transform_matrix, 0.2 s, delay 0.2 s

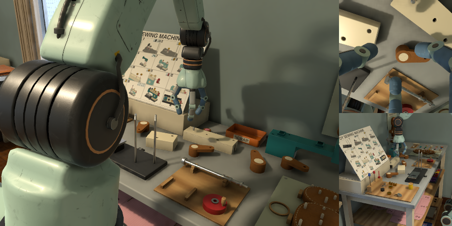R 491 122 121, 1 -1 -100, 14 -99 1, 54, tips 0 -33 147, 31 18 147, -31 18 147. Base. Camera -208 -283 435, 76 53 -37, 58 -81 5
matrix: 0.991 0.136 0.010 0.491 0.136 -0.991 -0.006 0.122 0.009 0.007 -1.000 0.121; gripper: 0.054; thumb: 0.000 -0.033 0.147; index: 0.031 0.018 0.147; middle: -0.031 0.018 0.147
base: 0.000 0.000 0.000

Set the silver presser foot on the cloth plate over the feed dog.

matrix: 0.874 0.486 0.001 0.484 0.486 -0.874 -0.005 0.206 -0.001 0.005 -1.000 0.143; gripper: 0.028; thumb: 0.000 -0.021 0.147; index: 0.020 0.011 0.147; middle: -0.019 0.012 0.147
